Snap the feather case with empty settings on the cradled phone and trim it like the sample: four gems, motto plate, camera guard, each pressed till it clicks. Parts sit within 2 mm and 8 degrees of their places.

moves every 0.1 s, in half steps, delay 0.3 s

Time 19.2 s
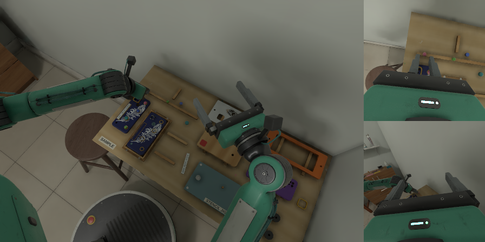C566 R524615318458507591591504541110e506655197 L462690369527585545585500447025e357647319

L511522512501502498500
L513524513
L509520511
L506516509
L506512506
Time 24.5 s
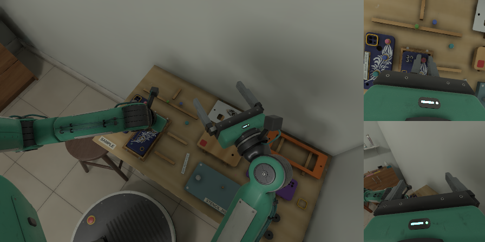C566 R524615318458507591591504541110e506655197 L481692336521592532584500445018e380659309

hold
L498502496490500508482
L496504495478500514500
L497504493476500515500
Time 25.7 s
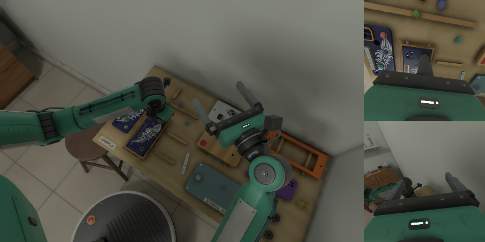C566 R524615318458507591591504541110e506655197 L479694335500600500583500445000e391660312

hold
hold
hold
L497516498499500502529
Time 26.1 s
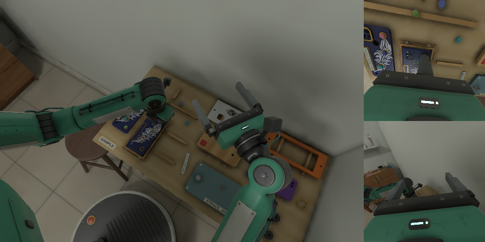C566 R524614317458507591591504541110e506655197 L479694335501600501583500445000e392659313

L499494497502500501500
L511472498509500494500e502502497
L524448497520500485500
L537454491527500482500
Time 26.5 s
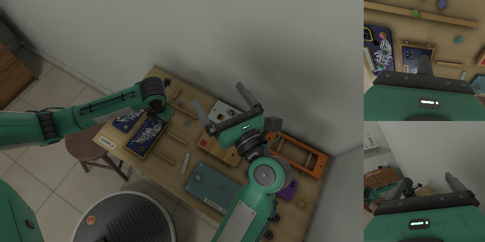C566 R524615317458507591591504541110e506655198 L479694334500600500583500445007e392659313

L552470491528502483500
L559486494528502483500
L559500494527502482500
L553510492525502481500e512508482
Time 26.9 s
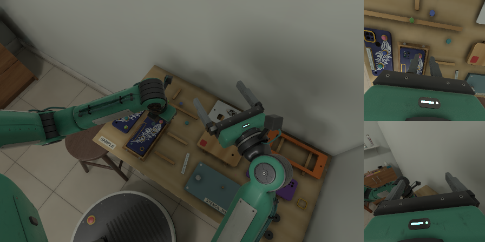C566 R524614318458507591591504541110e506655197 L484687334508599512583500445029e392660313

L543516493524502482500
L531518494519500486500
L522518496515500488500
L515518496510502492500
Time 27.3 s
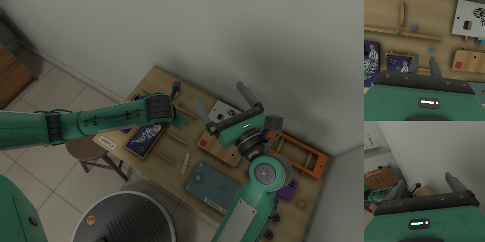C566 R524615318458507591591504541110e506655197 L497687333520593531583500444029e396661311

L509512497508502496500
hold
L498500499501500498500
hold
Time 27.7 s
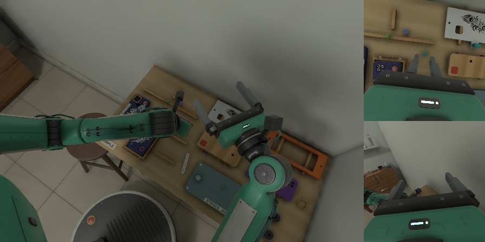C566 R524615318458507591591504541110e506655197 L503691333528587541582500443029e396662308

L498500499
hold
hold
hold
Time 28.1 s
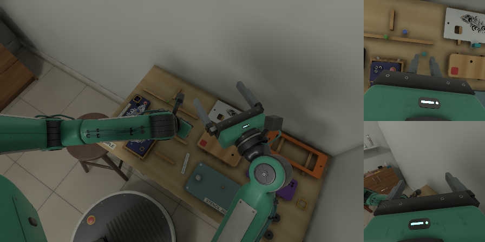C566 R524615318458507591591504541110e506655197 L503692333529586542582500443029e395662308

L504510508
L509522516
L510524517501498498500
L508520513
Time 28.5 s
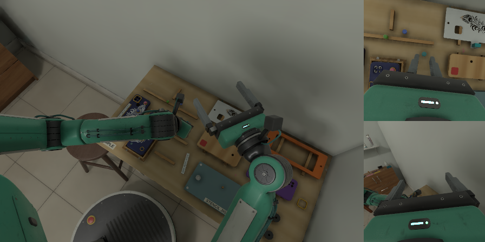C566 R524615318458507591591504541110e506655197 L503692333529586542582500443029e395662308

L507516507500500500500
L506512506
L503506502
L500502500
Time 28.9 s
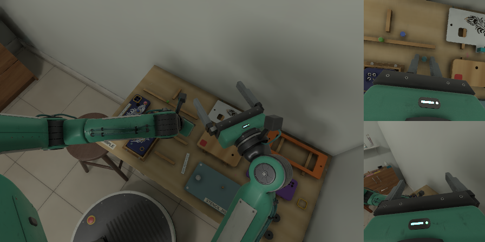C566 R524615318458507591591504541110e506655197 L505698336529586543582500443029e397661309

hold
hold
L498498499500500500481
hold
hold
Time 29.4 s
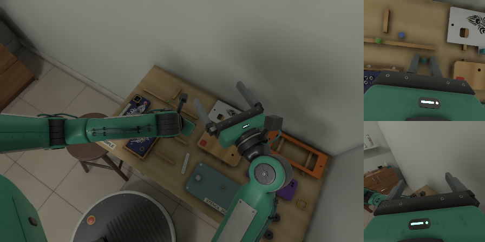C566 R524615318458507591591504541110e506655197 L506699337529586543582500443029e397661309

hold
L499494497
L495474497500500500495e501500498
L486452493e494500501
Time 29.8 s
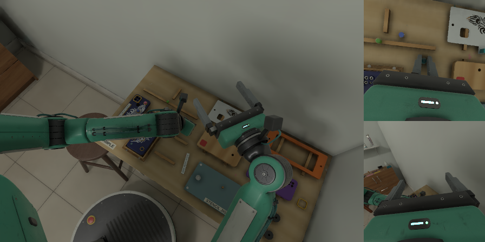C566 R524615318458507591591504541110e506655197 L506699337529586542582500443015e397661309

L461440479e473498501
L437440468e450498500
L419452460e431496495
L408468455e419494489
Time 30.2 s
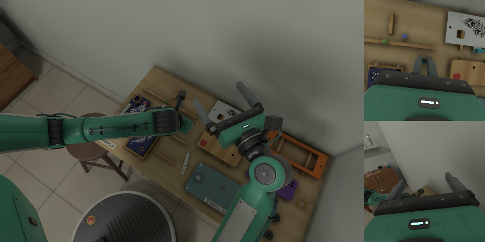C566 R524615318458507591591504541110e506655197 L504692336529586542582500443014e397661309

L404484452500500500500e409490485
L403498451e404486481
L409510456502502501500e405480480
L417516459e412476480
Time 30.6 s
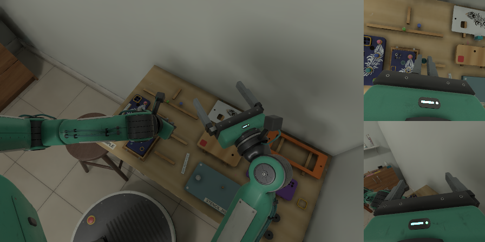C566 R524615318458507591591504541110e506655197 L483683326530586542582499443014e377660307

L431522466
L446524473
L465520481
L477516487
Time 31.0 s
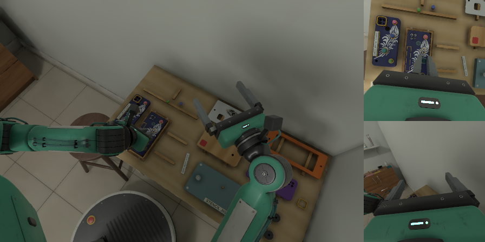C566 R524615318458507591591504541110e506655197 L468686319530585542581500442014e362656304

L488508492
hold
hold
hold
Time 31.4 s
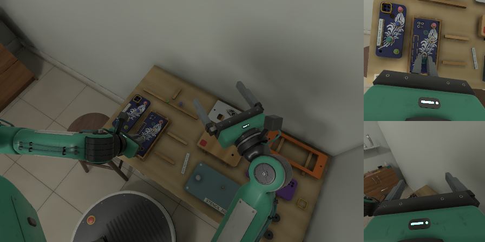C566 R524615318458507591591504541110e506655198 L461690315530585542581500442014e353652302

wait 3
L506502506
L511506512
L513508513
L509508511
L506508506
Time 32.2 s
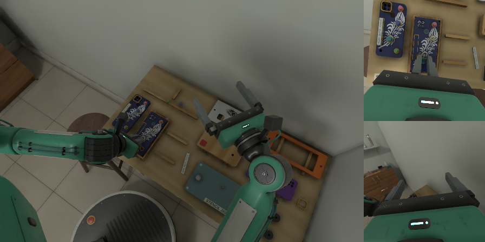C566 R524615318458507591591504541110e506655198 L461691316530585542581500442014e353652302

L502508501
L499508497
L499508497
hold
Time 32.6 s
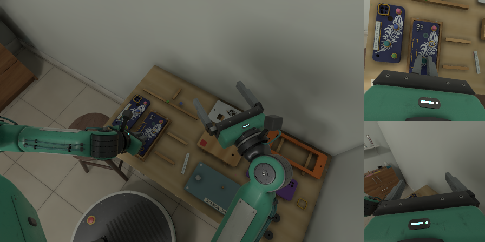C566 R524615318458507591591504541110e506655198 L463693319530586542581500442014e354653303

hold
L498502499500500500510
L498502499500500500508
hold
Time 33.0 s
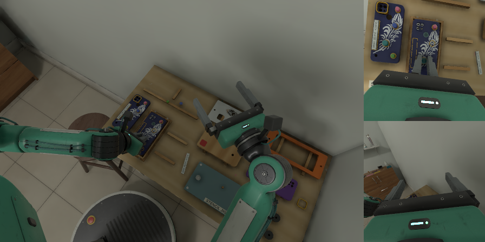C566 R524615318458507591591504541110e506655197 L463694319530585543581500442014e354653303

L501498498
L499496497497500501500
L499490497491500506500e512506503
L500484500483500510500e524508511
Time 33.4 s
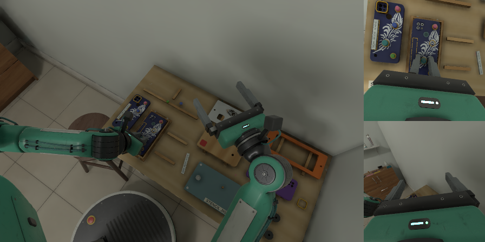C566 R524615318458507591591504541110e506655198 L463695319530585542582500442022e354653303

L500484500477500516500e535510519
L500488500473500518500
L501492498482500512500
hold
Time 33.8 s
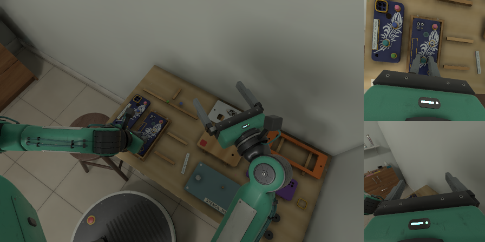C566 R524615318458507591591504541110e506655198 L463693319525590535582500442022e358654305

hold
hold
L496502495490500508478
L494504494481502514500
